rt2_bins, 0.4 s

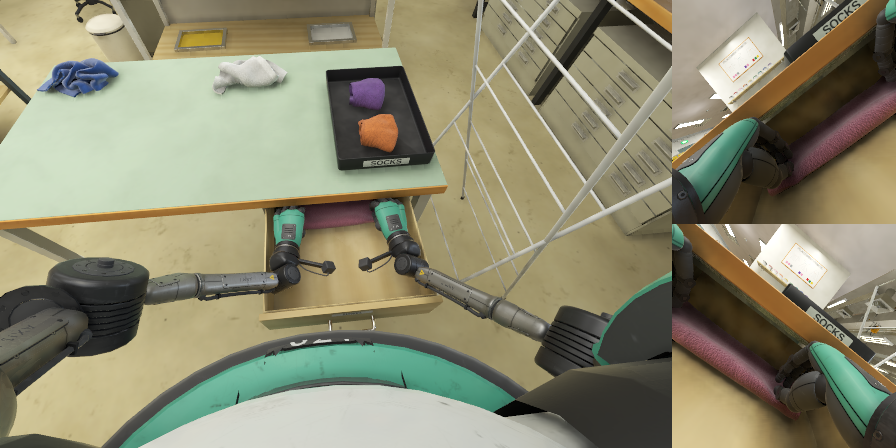R 506 -164 690, 65 8 -75, 75 9 66, 3, tips 15 38 124, 21 56 125, 4 56 125, -12 56 122, -28 59 109. L 506 49 690, 65 -7 -76, -75 9 -65, 3, tips 15 -38 124, 21 -57 125, 4 -56 125, -13 -57 122, -28 -59 109. Base. Head -6 57. Camera 88 -7 1368, 50 -5 -87, -10 -99 0

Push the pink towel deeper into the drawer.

0 123 128 140 129 133 128 233 128 128 128 128 128 128 128 129 129 128 128 128 128 128 128 124 128 140 129 133 128 232 128 130 129 128 128 128 127 128 128 128 128 128 128 128 128 128 128 128 128 128
